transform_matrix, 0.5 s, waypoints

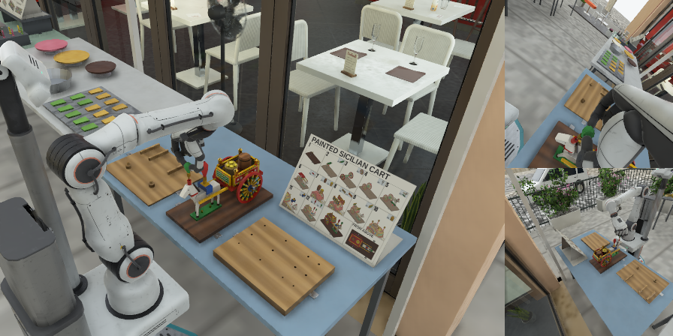R 383 127 225, 0 -4 -100, 0 100 -4, 9, tips 24 44 154, 25 84 156, 9 64 89, -14 60 80, -31 59 73. Base. Camera -287 -797 1048, 59 56 -59, 71 -71 3
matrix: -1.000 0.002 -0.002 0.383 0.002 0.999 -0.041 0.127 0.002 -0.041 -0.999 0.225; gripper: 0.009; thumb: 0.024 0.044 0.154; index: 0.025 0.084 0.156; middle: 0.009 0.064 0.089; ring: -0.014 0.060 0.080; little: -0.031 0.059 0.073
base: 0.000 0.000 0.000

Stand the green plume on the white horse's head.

matrix: -1.000 0.003 -0.002 0.383 0.003 0.999 -0.040 0.127 0.002 -0.040 -0.999 0.210; gripper: 0.000; thumb: 0.025 0.053 0.151; index: 0.027 0.076 0.153; ring: -0.015 0.060 0.080; little: -0.030 0.059 0.073
